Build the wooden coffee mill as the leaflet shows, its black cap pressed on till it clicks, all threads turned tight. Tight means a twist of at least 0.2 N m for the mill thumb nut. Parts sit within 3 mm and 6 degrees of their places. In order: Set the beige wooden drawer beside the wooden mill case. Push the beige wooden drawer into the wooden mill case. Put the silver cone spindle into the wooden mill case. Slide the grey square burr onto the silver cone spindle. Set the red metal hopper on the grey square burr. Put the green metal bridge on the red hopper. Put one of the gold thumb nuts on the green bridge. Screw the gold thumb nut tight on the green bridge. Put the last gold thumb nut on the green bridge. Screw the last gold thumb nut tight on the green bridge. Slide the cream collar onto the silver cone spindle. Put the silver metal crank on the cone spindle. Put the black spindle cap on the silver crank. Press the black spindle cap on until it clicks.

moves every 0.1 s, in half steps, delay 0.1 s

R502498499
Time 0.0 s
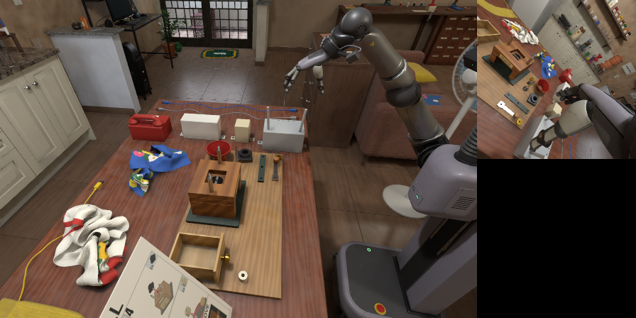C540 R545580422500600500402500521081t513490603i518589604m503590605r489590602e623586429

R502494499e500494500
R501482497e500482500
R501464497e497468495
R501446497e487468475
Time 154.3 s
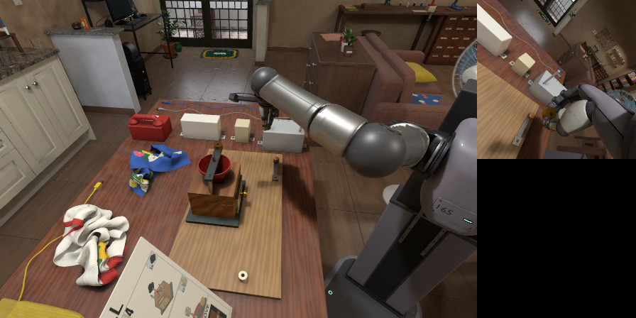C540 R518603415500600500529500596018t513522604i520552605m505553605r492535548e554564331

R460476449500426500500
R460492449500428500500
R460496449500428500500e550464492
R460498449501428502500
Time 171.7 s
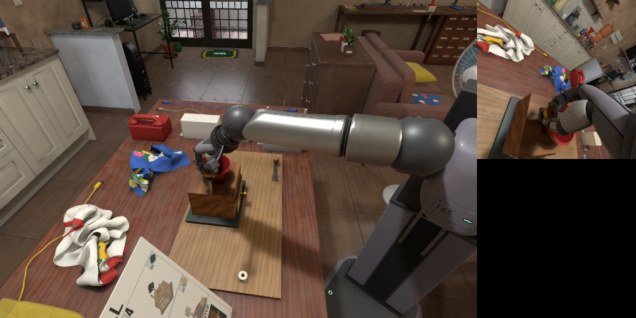C540 R478610367501600500428501569018t512524604i520554605m505554605r492536547e566558326

R501494497502626499500e428582517
R501494497502628499500t506525490i498486495
R502496499502624499500t506523491i498487495m500489495
R502494499502610499500t505519493i498488496m500490496
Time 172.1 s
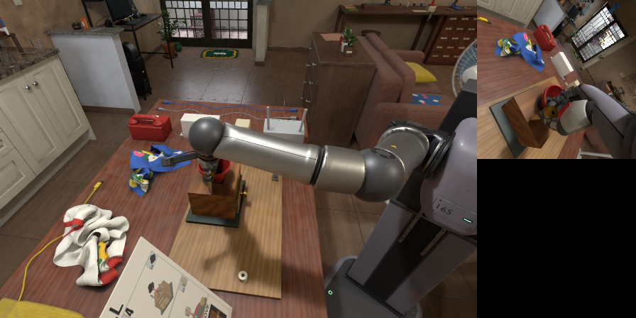C540 R477609367501600500495500600017t512525604i520554606m505555605r492536547e555574326

R502494499502588499500t505517494i498489496m500491496
R502494499500556500500t505515495m500492496
Rt505514495i498489496m500491496
R504494498
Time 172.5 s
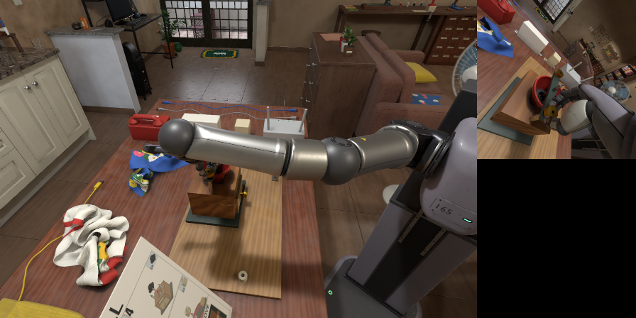C540 R477609367501600501541499591018t512525604i520554606m505556605r492536547e543577339

Rt505518494i498487496m500489496
Rt505522491i497484494m499487494
Rt503519494i497487496m500490496
Rt501506498i499496499m500497499
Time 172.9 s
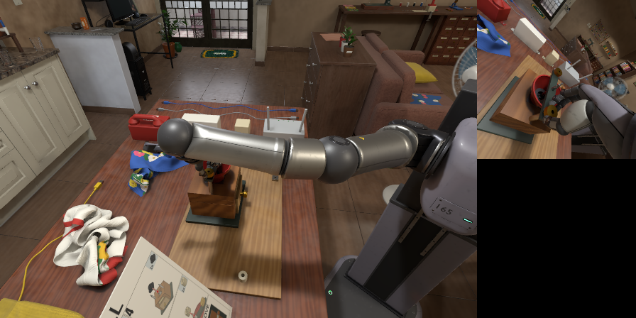C540 R478610367501600501544499590017t514525604i521555605m505555605r492536547e542577340

R502494499497498499500t500499500i500501500m501501500
R502494499497492499500t500498500i500502500m500503500
R503496501497484499500t500496500i500503500m500503500
R503496501500464500500t500496500i500503500m500503500
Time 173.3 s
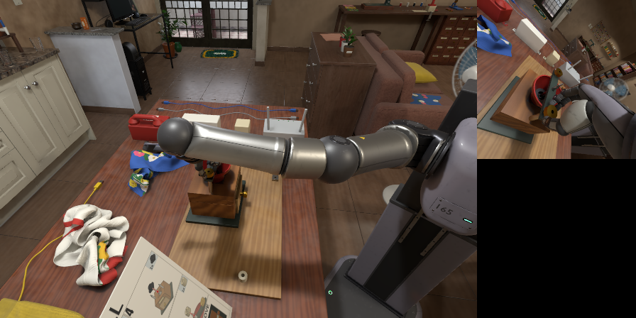C540 R477609367501600500542499591022t513523604i521558606m505559605r492536547e542577340

R504498500500442500500e542498442
R504498498500414500500m500500499r500499503
R504498500500394500500t499498501m500499500r500499504
R504496500500380500500r500499504
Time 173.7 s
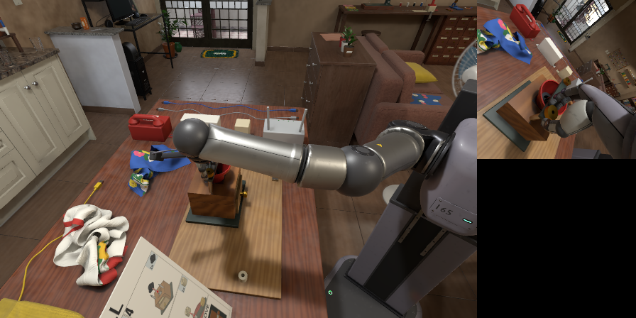C540 R477609367501600500505500600028t513520604i521560606m505560605r492535548e549576331

R505496502501376502500i499500499r500499505e578442459
R505496502501376502500
R504498503503376501500
R504498503503376501500r500500502
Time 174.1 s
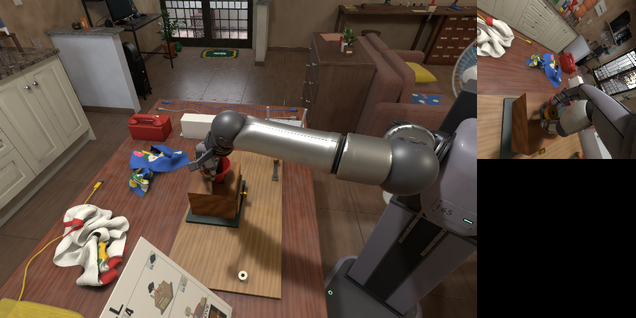C540 R478609367501600499436501577029t513518605i520560605m505560605r492534554e563566323

R504498503502374504500e523362610
R504496503501374502500
R503496501501374502500
R504496498501374502500
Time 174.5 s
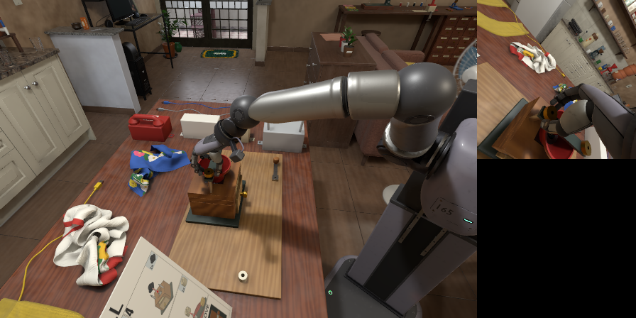C540 R478609367501600500402501521029t513518605i520560605m505560605r492534555e567543339

R503496496499372503500
R503496496499372503500
R501496497499374503500e448530626
R500498500499376503500
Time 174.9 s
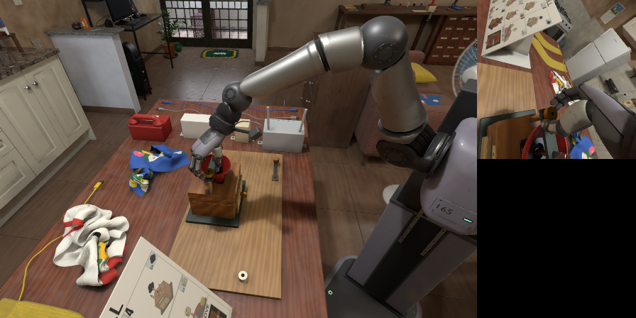C540 R478609367500600500421500439029t513518605i520560605m505560605r492534555e563534372

R501498502501376502500
R501500502500376500500
R504500503500378500500e420590519
R504500503500392500500
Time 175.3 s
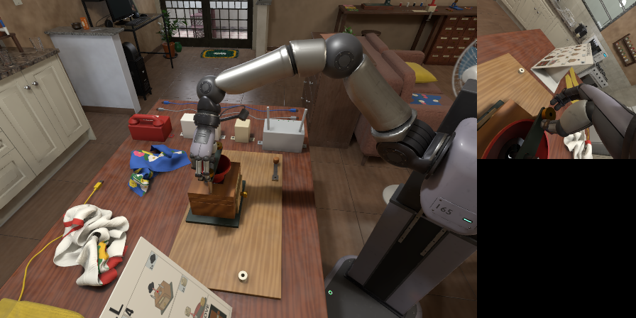C540 R478609367499600500485500401029t513518605i520560605m505560605r492534555e552544386

R503498501500414500500
R504496500499446498500
hold
R504498500
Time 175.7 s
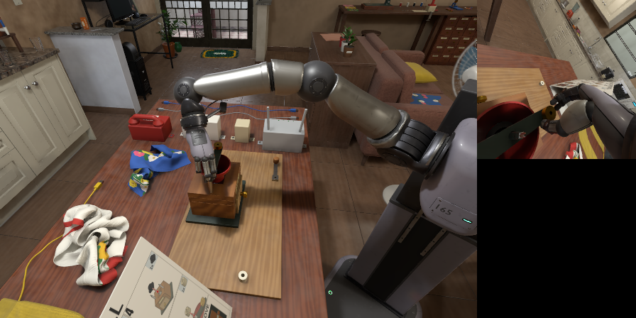C540 R478609367499600500530500405029t513518605i520560605m505560605r492534555e541558386

hold
hold
Rt500506500i500497501m500496500
R502498499501502502500t500507500m500495500
R502498499501508502500i500495500m500495500
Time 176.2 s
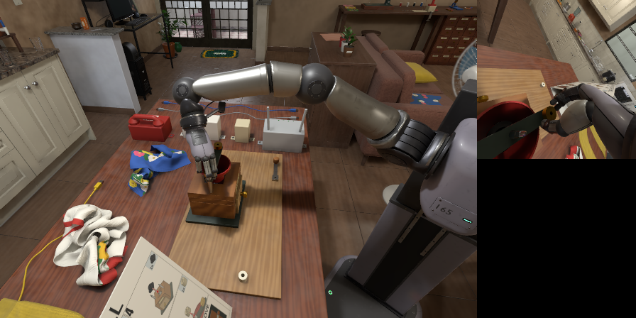C540 R478609367500600499533499406029t513518605i520560605m505560605r492534555e540559385

R504498498500516500500t500505498i500497499m500498499
R504498498500536500500t501516495i499493498m500494497r500500498
R504498498500558500500t503526490i499489496m500489495
R503496496500586500500t505535483i498484494m499485493r500500497
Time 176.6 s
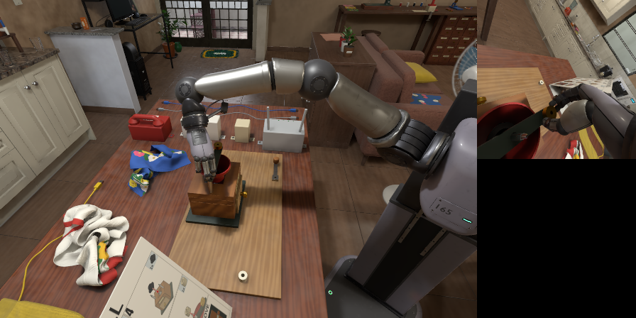C540 R478609367500600500524500403020t512523604i520555605m505554605r492534555e542556386

R504496495500606500500t507537480i498482493m499484492e570418491
R504496495500620500500t507538480i497482493m499484492r500500498
R503496496500626500500t508536482i497483494m500485493r500500498
R503496496501628502500t508532485i497485495m501487495r500500498
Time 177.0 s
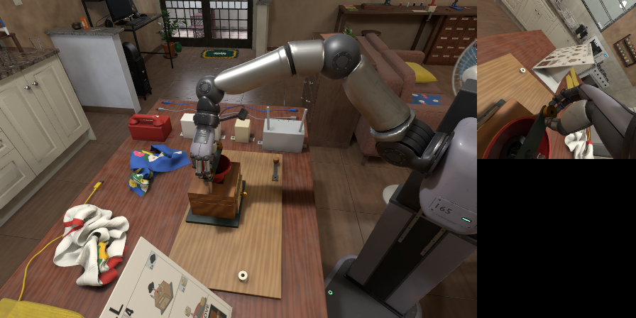C540 R478609368500600500467500405016t509525604i520554605m503552604r492534552e553543386

R501496497501628502500t508528488i499488496m502490496r500500498e558454395
R501496497501626502500t507523492i499490497m502493497r500500498
R501498497500626500500t506517495i499493498m501495498r500500498
R501498497501626502500t506513496i499494498m501497498r500501498
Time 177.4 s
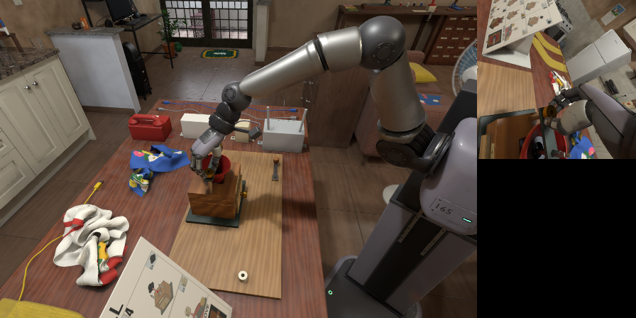C540 R478609368500600501411500454016t510525604i520554605m504553605r492534549e564534370

R501498497501628502500t505510497i499495499m501497499
R500498496501626502500m500498499
R499498494501626502500t503515496i499492498m500495499r499501500
R500498496501626502500t503523492i498488496m500491497e476648389
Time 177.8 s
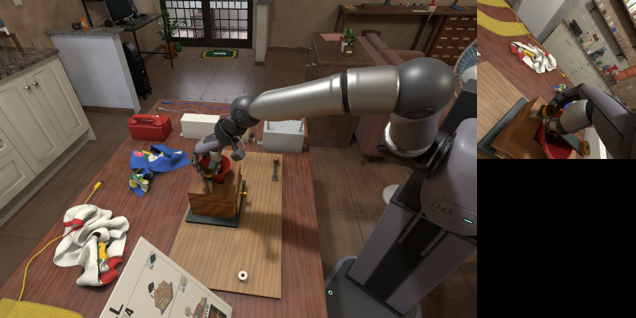C540 R478609368501600500404501529018t513524604i520556605m505554605r492535547e567545337

R500498496501626502500t504525490i498487496m500491496
R500498496503626501500m500491496
R499498498503626501500t505523491i498489496r500500499
R499498498503628501500t506522492
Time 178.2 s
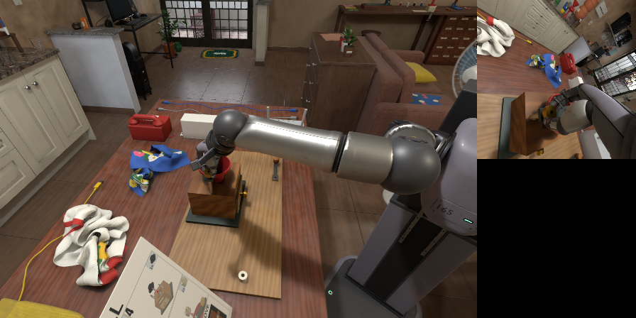C540 R478609368501600499442501581017t511525604i520555605m505553605r491536548e562567323

R500498500503624501500t506520493i499489497m500491497e413546568
R500498500502610499500t506519494i499490497m500492497
R500498500502590499500
R501498502502556499500t506517495i498491497m499493497
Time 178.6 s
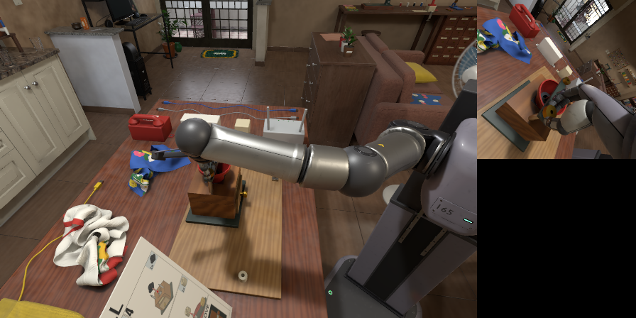C540 R478609367500600500521500598017t511525604i520555605m505554605r491536547e548576332

R501498502500528500500t506515496i498492498
Rt506514496m500494498
hold
Rm500495498
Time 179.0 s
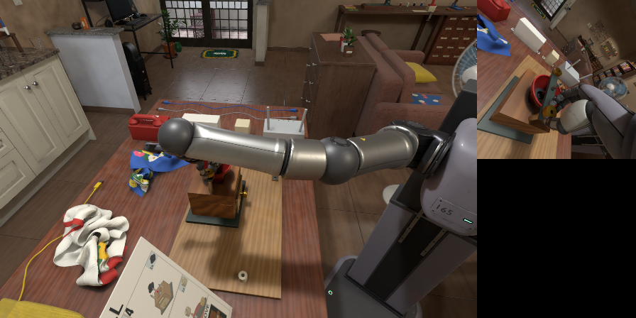C540 R478609367501600501544499590017t512525605i520555605m504553605r491536547e542577340

R501498502t503511497i499494498m500496498
R501498502500498500500t501504499i500498499m500499499
R501498502500496500500t500499500i500501500m500501500
R501498502500492500500t500498500i500502500m500502500
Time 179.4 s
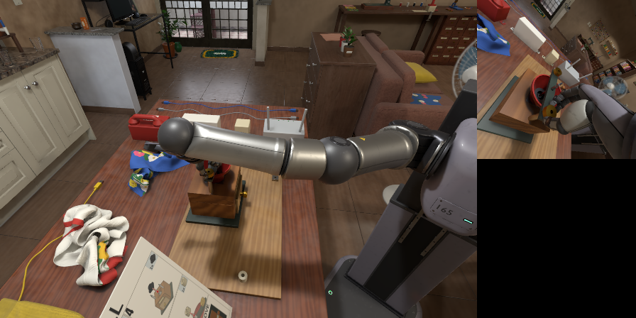C540 R478609367500600500545499589018t512524605i520556605m505554605r491536547e542577340

R501498502499484498500t501497500i500503500m500503500
R502498499499464498500t501496500i500504500m500504500
R502498499500442500500t501496500i500503500m500505500r500499504
R504496498498414501500i500501500r501498505e565488426
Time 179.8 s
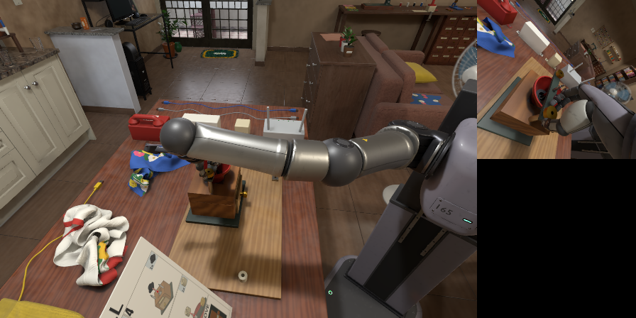C540 R477609367501600500536499593025t513520605i520559605m505557605r491536547e544577337

R505496497500392500500t500499500m500501500r501498506
R504496500501380502500r500499505
R504498500501376502500
R504498503501376502500r500500502
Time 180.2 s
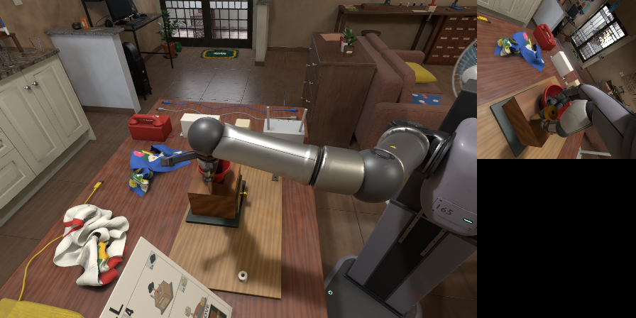C540 R477609367501600499477501597030t513518605i520560605m505560605r492533553e556573325

R504498503503376501500e550400523
R504496503504376503500
R504496503504376503500m501500500
R504496503501374502500
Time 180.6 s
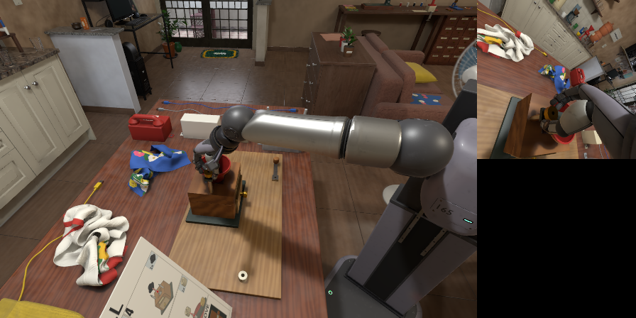C540 R478610367501600500417501555030t513518605i520560605m505560605r492533555e566556327

R504496500501374502500e494390688
R504496498501374502500
R501496497499374503500
R500496496499372503500
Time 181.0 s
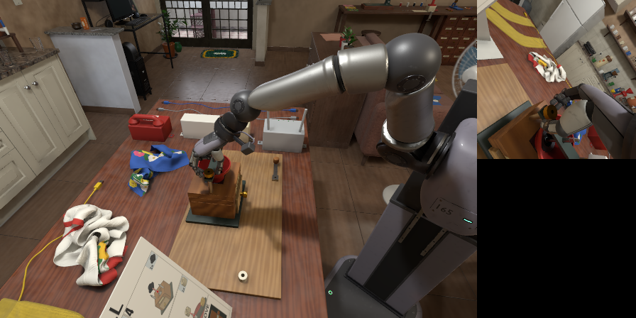C540 R478610368501600500401501484030t513518605i520560605m506560605r492533555e566535357

R501496497499372503500e448528624
R502498499501374502500
R503498501500376500500
R503500501500376500500
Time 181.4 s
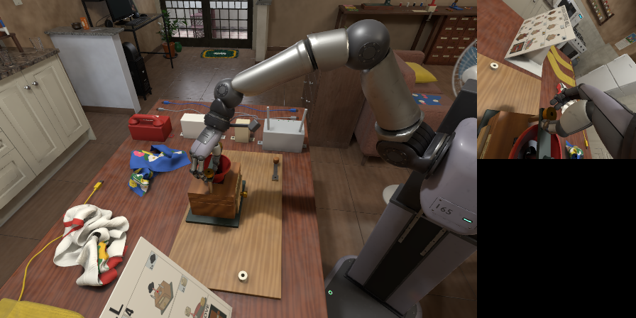C540 R478609367499600500434500425030t513518605i520560605m506560605r492533555e558538381

R502500504500378500500
R502500504500394500500
R504498503500414500500
R504496500500446500500
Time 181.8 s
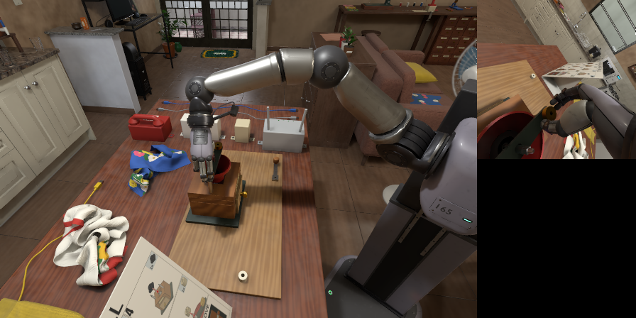C540 R478609367499600500510500401030t513518605i520560605m506560605r492533555e545552387

R504496500
hold
hold
hold
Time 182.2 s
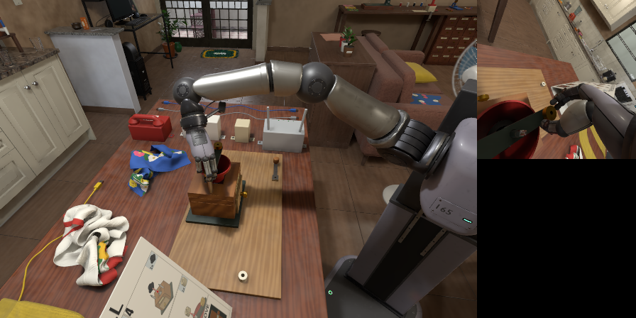C540 R478609367499600500534500406030t513518605i520560605m506560605r492533555e541559386

Rt500505500i500496500m500496500
R502500499500504500500t500506500i500495500
R502498499500508500500t500506500i500495500m500496500
R504498498500516500500t500501500i500499500m499500500
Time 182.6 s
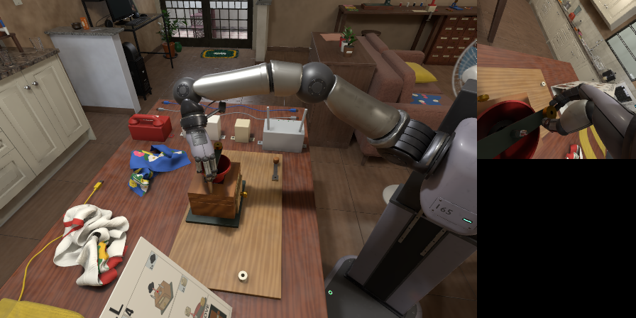C540 R478609367499600500532500405022t513522605i520557605m506557605r492533555e541559386

R504498498500534500500t501513496i499494498m499495498e522466504
R504498498500558500500t503529487i498486495m499487494r500500498
R504498498500586500500t506540478i498480492m499482491
R504496495500606500500t506538479m500484492r500500497e571418493
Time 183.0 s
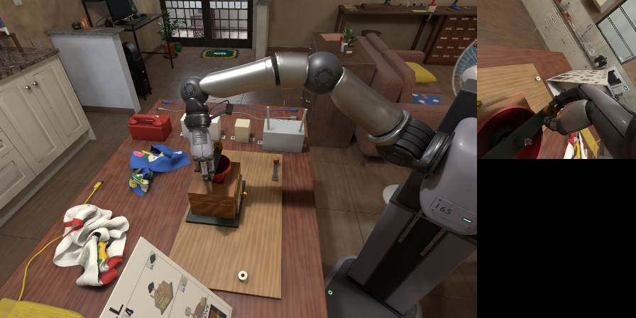C540 R478610368500600500509500400017t512525604i520555605m505554604r492533554e544554387

R504496495500620500500t507538478i497480491m500483492
R504496495500626500500t508535481i495483493m500485493r500500498
R504496495500628500500t510530486i495487495m500488495r500500498e568438424
R503496496501626502500t511524491i496491497m501491497r500500498
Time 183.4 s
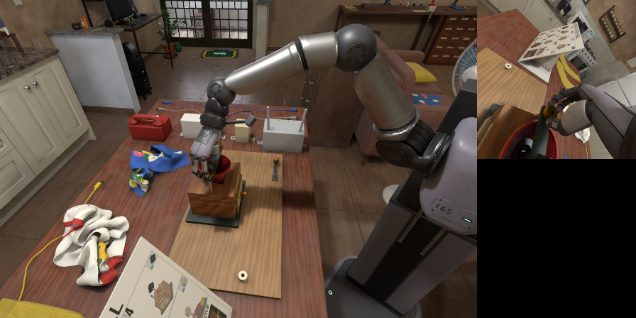C540 R478610367500600500442500419015t507526604i521553604m503553604r492533551e556540384

R501496497501626502500t510519494i498492498m501493498r500500498
R503498496501626502500t509515495i498494498m500495498r500501498e539506333
R503498496501628502500t506511497i498494499m500496499
R502498495501626502500t504509497i498494498m500497499r500501499
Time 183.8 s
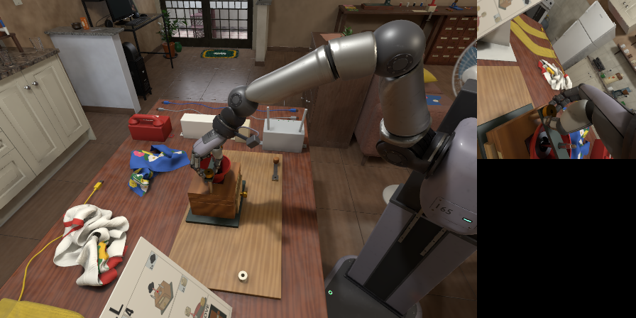C540 R478610368500600501404500472017t513525604i520555605m505554604r492534549e566534363

R501498493501626502500t502514496i498490497m500495498r500501499
R499498494501626502500t502520493i498487496m500492497
R499498494501626502500t503527489i498484494m500490495r500501499
R500498496501626502500t504528488
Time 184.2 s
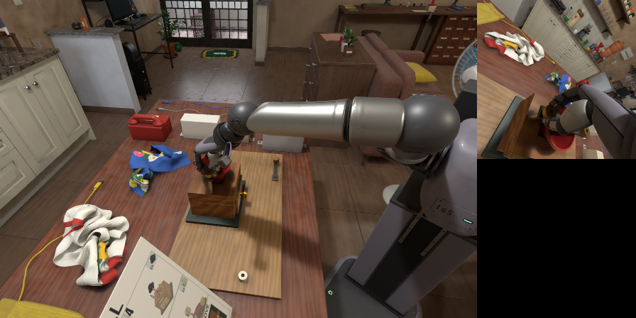C540 R478610368501600500416501554017t513524604i519555605m505553604r492535548e567552330

R500498496503626501500e448608478
R500498496503628501500i498486495
R500498496503628501500t505526489
R499498498503624501500
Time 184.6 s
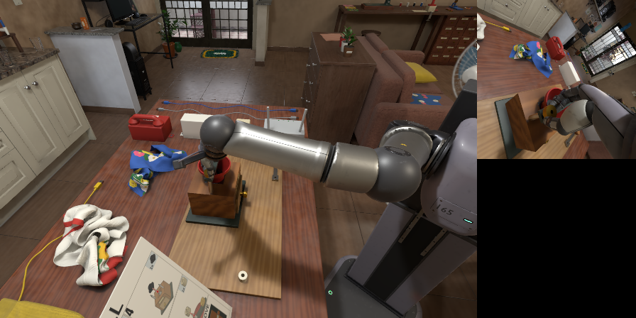C540 R478610367501600499476501597017t512525604i520555605m505553604r492536547e559571324

R500498500502610499500t506523491i498487496m500490496
R502498499502590499500m500491496
R503498501502558499500t506522492i498488496
Rt506521492
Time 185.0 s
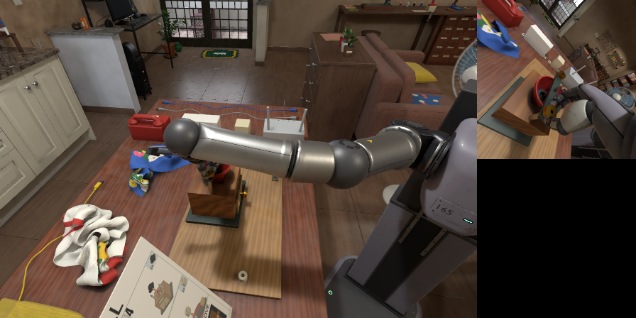C540 R478610367501600500533500594017t512525604i520555605m505554604r492536547e545576336

Rm500492497
hold
Rt504521492
Rt503517495i499490497m500494498
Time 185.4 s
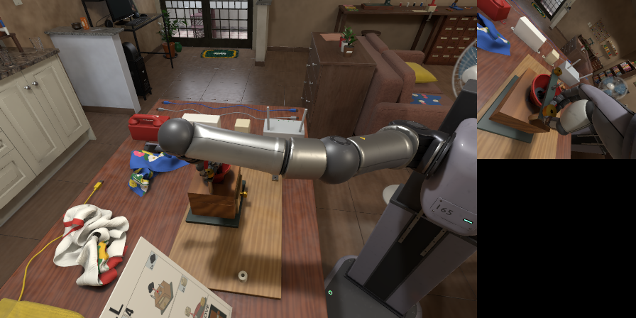C540 R478610367501600500544500590017t513525604i520555605m505553604r492536547e543577340

R501498502t501506498i500497499m500498499
R501498502500496500500t500499500i500501500m500501500
R501498502500492500500t500498500i500502500m500502500
R502498499500484500500t500497500i500503500m500504500e510506481
R502498499500464500500t501497500i500504500m500504500
R502498499500442500500i500502500
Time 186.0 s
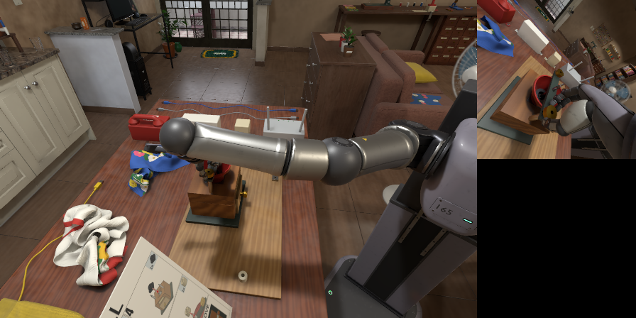C540 R478610367501600500539500592024t513521604i520558605m505557604r492536547e543577339

R504498498500414500500t500498500r500499502
R506496499501394502500r500499504
R506496499501382502500m500501501r500498505e582462437
R505496502501376502500r500499505
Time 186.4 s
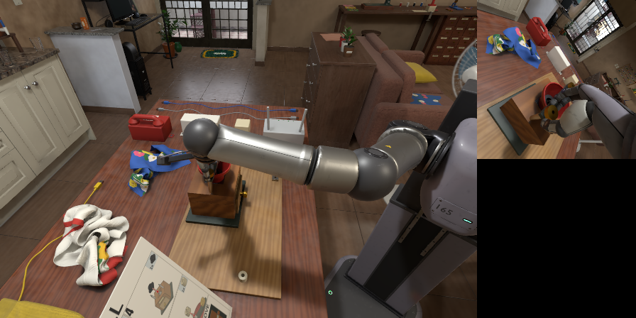C540 R477610367501600499496501600028t513519604i520560605m505559604r492535549e553574328

R504498503503374501500r500499504
R504498503503374501500
R504498503503376501500e535376563
R504496503501376502500
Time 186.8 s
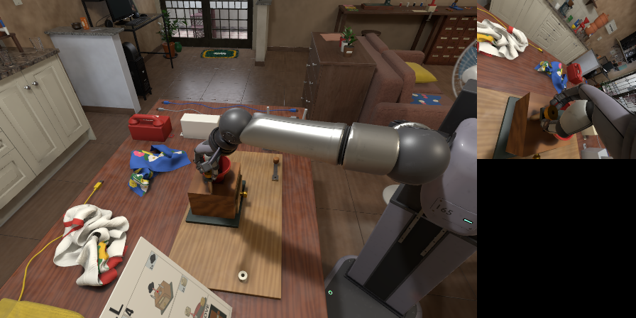C540 R478610367501600500428501570028t513519604i520560605m505560605r492533554e565561324

R503496501501376502500m501501500r500500501
R502496499501374502500e494390688
R502496499501374502500
R501496497499372503500
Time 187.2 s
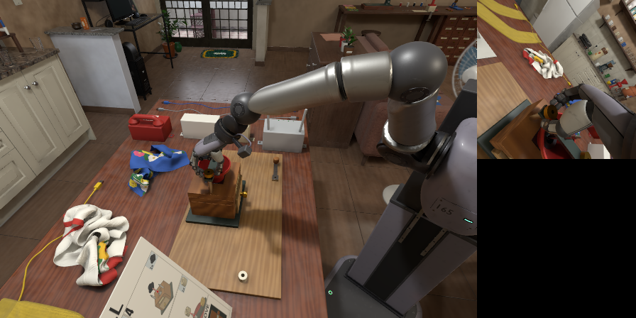C540 R478610367501600500400501493029t513519604i520560605m506560605r492533555e567538348

R503496496499372503500e460502656
R501496497499374503500
R502498499499374503500
R503500501498376501500e431564570
